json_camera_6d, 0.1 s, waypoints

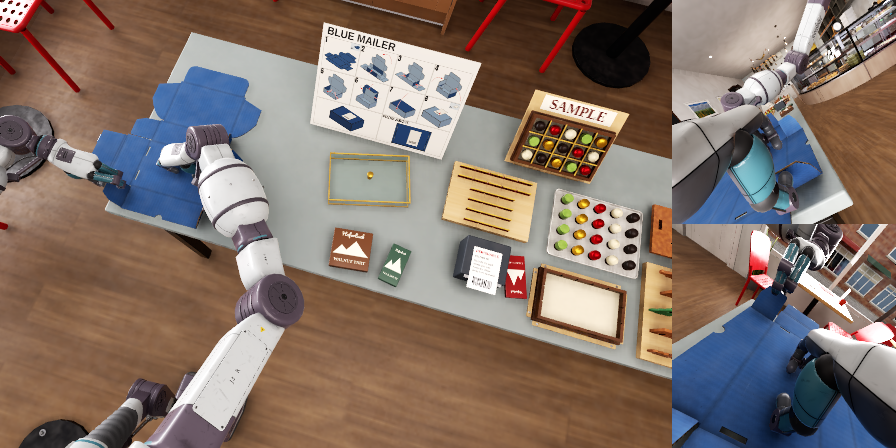R -443 -149 1222, -4 30 95, -96 -27 4, 22, tips 24 29 131, 25 89 133, 9 54 89. L -611 -108 1141, 43 37 82, -86 -9 49, 26, tips 24 -26 133, 25 -90 135, 9 -55 93. Base. Camera 1936, 2 -29 -96
{"right": {"position": [-0.443, -0.149, 1.222], "rotation": [-0.267, 0.917, -0.297, -0.963, -0.266, 0.044], "gripper": 0.022, "thumb": [0.024, 0.029, 0.131], "index": [0.025, 0.089, 0.133], "middle": [0.009, 0.054, 0.089]}, "left": {"position": [-0.611, -0.108, 1.141], "rotation": [-0.260, 0.923, -0.284, -0.865, -0.092, 0.494], "gripper": 0.026, "thumb": [0.024, -0.026, 0.133], "index": [0.025, -0.090, 0.135], "middle": [0.009, -0.055, 0.093]}, "base": [0.000, 0.000, 0.000]}

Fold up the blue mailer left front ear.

{"right": {"position": [-0.443, -0.143, 1.236], "rotation": [-0.266, 0.915, -0.302, -0.963, -0.265, 0.045], "gripper": 0.025, "thumb": [0.024, 0.027, 0.133], "index": [0.025, 0.089, 0.134], "middle": [0.009, 0.054, 0.088]}, "left": {"position": [-0.572, -0.099, 1.138], "rotation": [-0.260, 0.921, -0.290, -0.828, -0.058, 0.558], "gripper": 0.026, "thumb": [0.024, -0.027, 0.133], "index": [0.025, -0.089, 0.135], "middle": [0.009, -0.055, 0.093]}, "base": [0.000, 0.000, 0.000]}
